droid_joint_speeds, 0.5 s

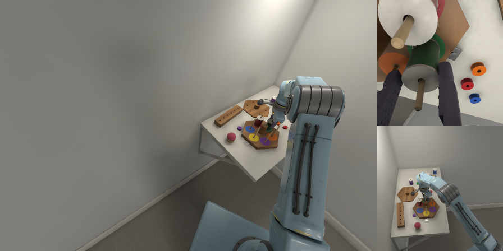R joints -11 51 -14 72 -5 67 57, 691 43 77, 1 1 -100, 99 17 1, 44. Torso joints 522. Base. Camera 10 218 655, 59 28 -76, 43 -90 0

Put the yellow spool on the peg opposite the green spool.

[0.01, -0.02, -0.02, -0.08, -0.03, 0.13, -0.01, 0.30, 0.000, 0.000, 0.000, 0.000]
